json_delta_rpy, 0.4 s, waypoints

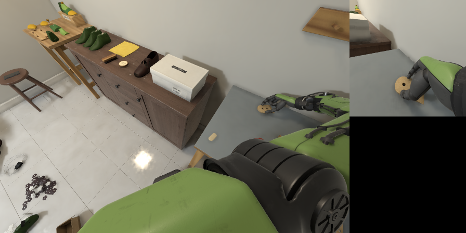R 293 -682 21, 15 38 -91, 94 -34 2, 23, tips 15 21 124, 15 74 125, 6 44 69, -10 40 61. Base. Head -22 58. Camera 114 -26 580, 49 -20 -85, -38 -93 0

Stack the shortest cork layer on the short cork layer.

{"arm": {"position": {"x": 0.4, "y": -0.4, "z": 8.4}, "rotation": {"roll": 0.4, "pitch": 0.2, "yaw": 0.6}, "grip": 0.09, "thumb": {"thumb_x": 0.0, "thumb_y": 4.0, "thumb_z": -1.0}, "index": {"index_x": 1.0, "index_y": -4.0, "index_z": -1.0}, "middle": {"middle_x": 0.0, "middle_y": 0.0, "middle_z": -3.0}, "ring": {"ring_x": 0.0, "ring_y": 1.0, "ring_z": -3.0}}, "head": {"pan": -0.1, "tilt": -0.3}}
